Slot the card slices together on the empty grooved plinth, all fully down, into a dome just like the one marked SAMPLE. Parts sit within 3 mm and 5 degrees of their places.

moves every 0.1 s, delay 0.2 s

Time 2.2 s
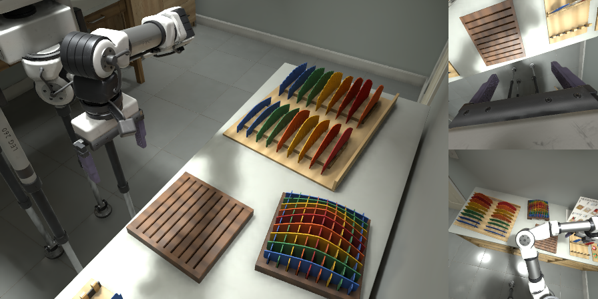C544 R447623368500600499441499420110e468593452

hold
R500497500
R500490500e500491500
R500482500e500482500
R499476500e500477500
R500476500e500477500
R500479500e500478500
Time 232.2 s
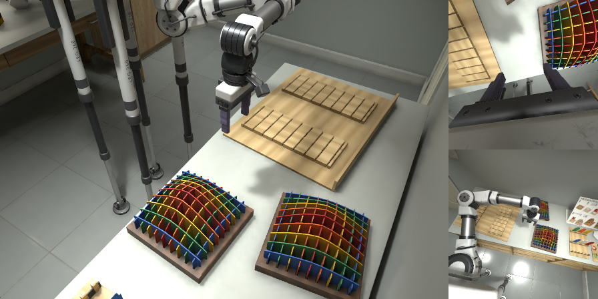C544 R507644425500600499442499418080e542591509

hold
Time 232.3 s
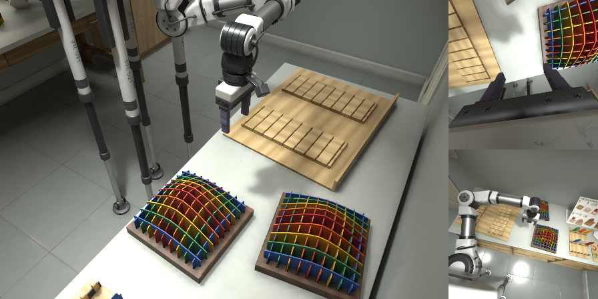C544 R507644425500600499442499418080e542591509

done
